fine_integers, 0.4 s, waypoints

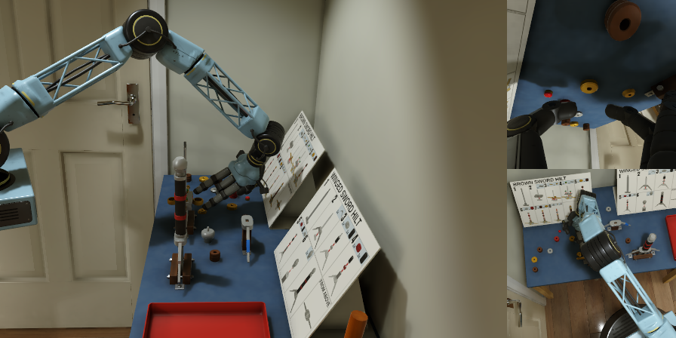R 782 94 49, -21 50 -84, -97 -24 10, 44, tips 0 -35 158, 30 122 159, 0 32 160, -30 125 157. Camera 113 -1361 791, 42 82 -37, 90 -44 4
78166,9443,4943,-21671,17478,7130,4396,0,-3501,15800,3034,12220,15932,0,3224,16005,-3034,12474,15680

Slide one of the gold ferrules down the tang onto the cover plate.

78155,9465,4653,-21658,17495,7085,4398,0,-3468,15804,3034,12572,15570,0,3159,15996,-3034,12513,15667
